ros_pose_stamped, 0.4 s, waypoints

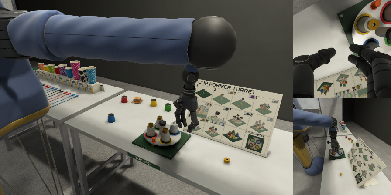R 600 -586 151, 0 1 -100, 46 89 1, 31, tips 0 -27 176, 15 27 178, -15 26 178. Base. Camera -248 -944 710, 75 53 -40, 57 -82 -2
pose: {position: {x: 0.6003, y: -0.5863, z: 0.1511}, orientation: {x: -0.236, y: -0.972, z: -0.004, w: 0.001}}
gripper: {position: 0.0312}
thumb: {thumb_x: 0.0000, thumb_y: -0.0273, thumb_z: 0.1762}
index: {index_x: 0.0152, index_y: 0.0266, index_z: 0.1778}
middle: {middle_x: -0.0152, middle_y: 0.0262, middle_z: 0.1779}
base: {forward: 0.0000, left: 0.0000, turn_left: 0.000}

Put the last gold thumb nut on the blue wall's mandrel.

pose: {position: {x: 0.6234, y: -0.7295, z: 0.1073}, orientation: {x: -0.014, y: -1.000, z: 0.001, w: -0.001}}
gripper: {position: 0.0313}
thumb: {thumb_x: 0.0000, thumb_y: -0.0275, thumb_z: 0.1762}
index: {index_x: 0.0152, index_y: 0.0267, index_z: 0.1778}
middle: {middle_x: -0.0152, middle_y: 0.0261, middle_z: 0.1779}
